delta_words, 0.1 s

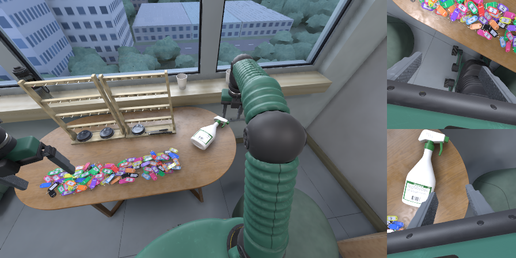R 179 485 513, 8 98 16, 99 -5 -15, 55. L -428 419 181, 0 100 0, 92 0 39, 110. Base. Head -23 49. Camera 1458, 0 75 66, 100 0 0

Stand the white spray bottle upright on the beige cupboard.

R left 28 down 26 away 36 tipaway 4 cw 8 tipright 1 close 10 L right 0 tipaway 0 B500500500
